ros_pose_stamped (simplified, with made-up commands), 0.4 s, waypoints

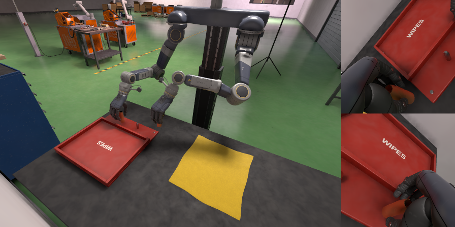R 526 -336 56, 1 0 -100, 100 -1 1, 38, tips 15 20 124, 21 73 126, 4 73 126, -12 74 121, -28 75 110. L 509 -79 128, 0 0 -100, -94 35 0, 17, tips 15 -30 124, 21 -62 125, 4 -63 125, -12 -58 122, -27 -60 109. Base. Camera 1064 283 654, -71 -37 -59, -48 88 3
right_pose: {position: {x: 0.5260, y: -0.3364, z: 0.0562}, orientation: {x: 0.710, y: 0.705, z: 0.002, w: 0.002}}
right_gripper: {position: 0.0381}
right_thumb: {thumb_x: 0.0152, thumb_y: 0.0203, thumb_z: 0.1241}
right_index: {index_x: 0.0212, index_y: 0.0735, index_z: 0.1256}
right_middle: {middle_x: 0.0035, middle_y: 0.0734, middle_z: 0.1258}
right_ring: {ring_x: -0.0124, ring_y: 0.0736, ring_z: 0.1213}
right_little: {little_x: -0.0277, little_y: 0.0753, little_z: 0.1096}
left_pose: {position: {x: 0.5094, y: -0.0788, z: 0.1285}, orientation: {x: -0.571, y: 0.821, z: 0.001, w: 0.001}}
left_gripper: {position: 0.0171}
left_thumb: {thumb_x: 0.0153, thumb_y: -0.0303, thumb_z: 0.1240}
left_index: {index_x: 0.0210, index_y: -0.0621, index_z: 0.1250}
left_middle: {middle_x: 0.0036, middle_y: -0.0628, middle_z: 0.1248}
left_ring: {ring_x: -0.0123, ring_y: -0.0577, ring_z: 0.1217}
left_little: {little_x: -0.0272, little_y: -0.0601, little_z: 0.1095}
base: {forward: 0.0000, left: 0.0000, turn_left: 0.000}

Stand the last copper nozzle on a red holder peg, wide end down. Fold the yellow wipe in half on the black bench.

right_pose: {position: {x: 0.5260, y: -0.3462, z: 0.1093}, orientation: {x: 0.710, y: 0.705, z: 0.002, w: 0.002}}
right_gripper: {position: 0.0382}
right_thumb: {thumb_x: 0.0152, thumb_y: 0.0205, thumb_z: 0.1241}
right_index: {index_x: 0.0211, index_y: 0.0733, index_z: 0.1258}
right_middle: {middle_x: 0.0036, middle_y: 0.0730, middle_z: 0.1257}
right_ring: {ring_x: -0.0124, ring_y: 0.0742, ring_z: 0.1212}
right_little: {little_x: -0.0279, little_y: 0.0759, little_z: 0.1096}
left_pose: {position: {x: 0.5113, y: -0.0943, z: 0.1313}, orientation: {x: -0.571, y: 0.821, z: 0.001, w: 0.001}}
left_gripper: {position: 0.0023}
left_thumb: {thumb_x: 0.0163, thumb_y: -0.0424, thumb_z: 0.1208}
left_index: {index_x: 0.0204, index_y: -0.0546, index_z: 0.1227}
left_middle: {middle_x: 0.0041, middle_y: -0.0565, middle_z: 0.1222}
left_ring: {ring_x: -0.0124, ring_y: -0.0581, ring_z: 0.1217}
left_little: {little_x: -0.0270, little_y: -0.0601, little_z: 0.1095}
